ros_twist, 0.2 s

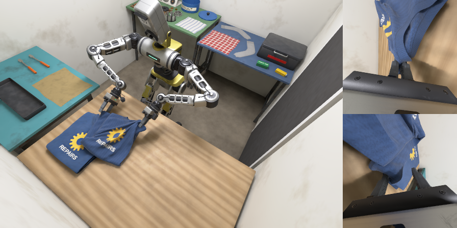R 545 -59 854, 88 4 -48, 48 2 88, 63. L 490 220 892, 81 -11 -57, -57 8 -82, 8. Base. Camera 918 663 1841, -52 -30 -80, -59 81 8

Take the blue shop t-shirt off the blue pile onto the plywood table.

right_twist: {linear: {x: -0.009, y: 0.002, z: -0.021}, angular: {x: -0.03, y: 0.15, z: 0.00}}
right_gripper: {position: 0.050}
left_twist: {linear: {x: 0.000, y: 0.000, z: 0.000}, angular: {x: 0.00, y: 0.00, z: 0.00}}
left_gripper: {position: 0.007}
cmd_vel: {linear: {x: 0.000, y: 0.000}, angular: {z: 0.00}}
